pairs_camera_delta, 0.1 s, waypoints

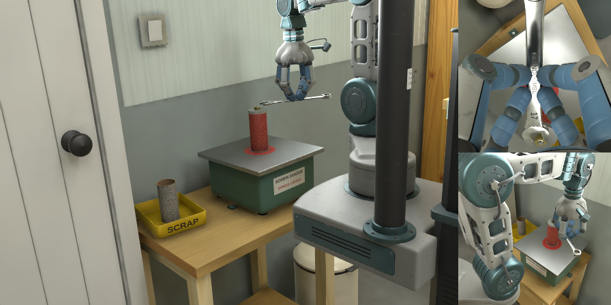R 198 -171 1343, 8 95 30, -64 28 -72, 15, tips 0 -17 155, 16 0 156, 0 17 156, -18 0 156. Camera 566, -8 -95 -30

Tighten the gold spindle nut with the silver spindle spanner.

position x=-1 y=+1 z=+0 rotation rx=+0.4 ry=+0.9 rz=+0.2 grip=-14 thumb thumb_x=+0 thumb_y=+17 thumb_z=-10 index index_x=-28 index_y=+0 index_z=-18 middle middle_x=+0 middle_y=-28 middle_z=-19 ring ring_x=+29 ring_y=+0 ring_z=-19
